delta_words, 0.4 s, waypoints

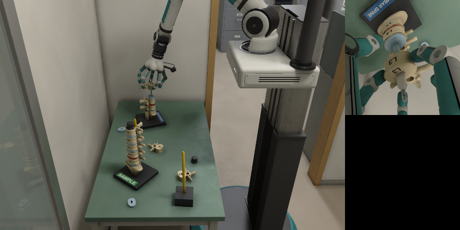R -118 712 1509, -27 96 -8, -90 -28 -32, 94, tips 0 -55 147, 29 -9 147, 32 44 146, -32 44 147, -30 -10 148. Base. Camera 1679, 0 51 86, 100 0 0

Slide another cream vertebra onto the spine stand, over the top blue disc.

R right 2 down 9 tipnear 2 tipleft 7 open 1t500500500i484501493m500500500r500500500l516502494 B500500500
